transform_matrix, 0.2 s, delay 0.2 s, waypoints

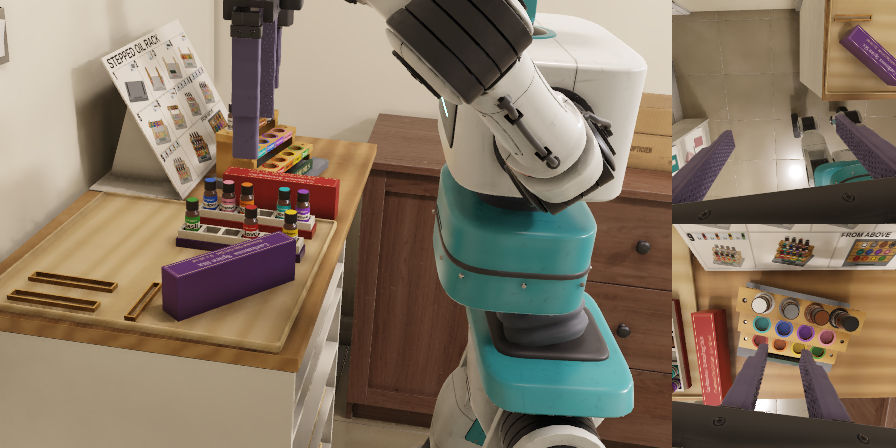R 443 -547 203, 0 -1 -100, -27 -96 1, 40. L 370 239 368, 0 0 -100, 0 -100 0, 128. Base. Camera 267 1065 631, 1 -91 -41, -100 -4 6
right matrix: 0.962 -0.272 0.001 0.443 -0.272 -0.962 -0.014 -0.547 0.005 0.013 -1.000 0.203; gripper: 0.040
left matrix: 1.000 0.002 0.000 0.370 0.002 -1.000 0.000 0.239 0.000 0.000 -1.000 0.368; gripper: 0.128
base: 0.000 0.000 0.000

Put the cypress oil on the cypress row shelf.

right matrix: 0.975 -0.223 -0.002 0.421 -0.223 -0.975 0.000 -0.455 -0.002 0.001 -1.000 0.184
left matrix: 1.000 0.002 0.001 0.370 0.002 -1.000 -0.001 0.239 0.001 0.001 -1.000 0.368
